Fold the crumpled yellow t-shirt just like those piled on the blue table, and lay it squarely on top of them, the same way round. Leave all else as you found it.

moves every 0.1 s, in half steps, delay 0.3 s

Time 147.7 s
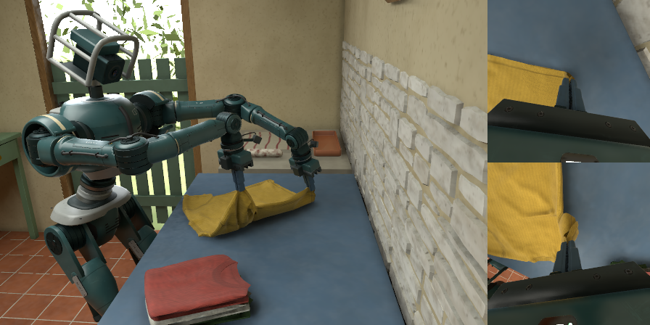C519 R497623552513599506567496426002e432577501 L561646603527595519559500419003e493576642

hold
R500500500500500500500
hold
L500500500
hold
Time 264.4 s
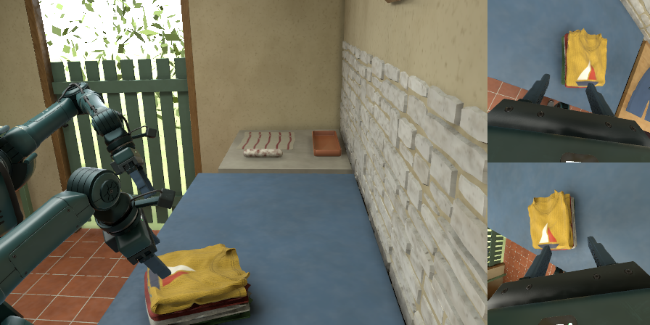C519 R460602422529585544539532414070e406578336 L440602499548584476510468406070e373551575

R492494490
R502500499500500500500
hold
hold
hold
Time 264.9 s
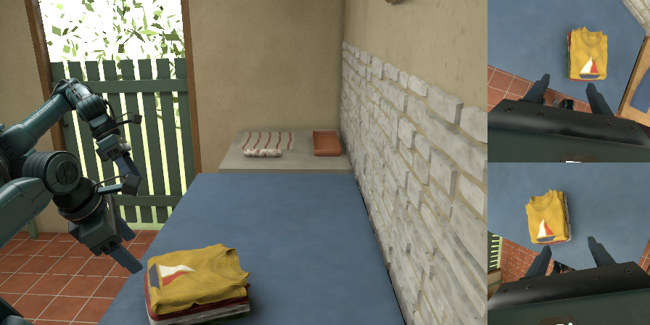C519 R452595414534585540535528410070e399576331 L432595502548585480508472404070e367548577

L500500500
hold
hold
hold
hold
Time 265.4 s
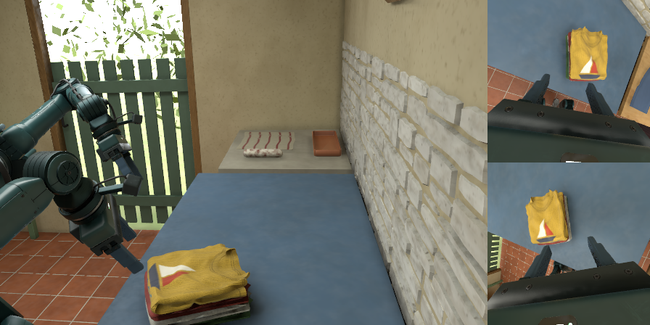C519 R453595414534585540535528410070e399576331 L432595502548586480508472404070e367548577

hold
hold
hold
hold
hold
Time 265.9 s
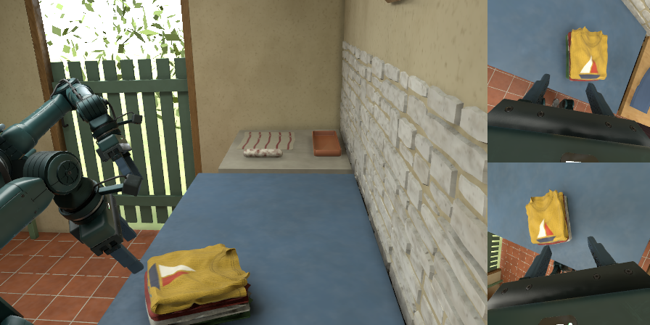C519 R453595414534585540535528410070e399576331 L432595502548586480508472404070e367548577

done
